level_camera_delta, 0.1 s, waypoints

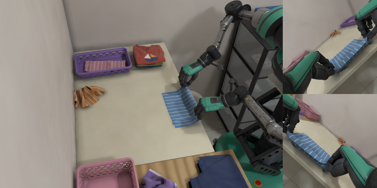R 227 957 1052, -28 95 -15, -87 -31 -37, 0, tips 15 35 124, 17 50 125, 3 47 126, -13 47 122, -28 49 110. L 273 956 860, -32 95 5, 95 32 -3, 0, tips 16 -39 125, 24 -51 126, 5 -50 125, -13 -47 122, -28 -49 109. Base. Camera 1772, 0 69 72, 100 0 0

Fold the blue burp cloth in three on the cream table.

R479490496506499469500t503521492i503485494m501493496r500501500l500501500 L477488496505501469500t501473489i496516494m500505498r500499500l500500500 B500500500
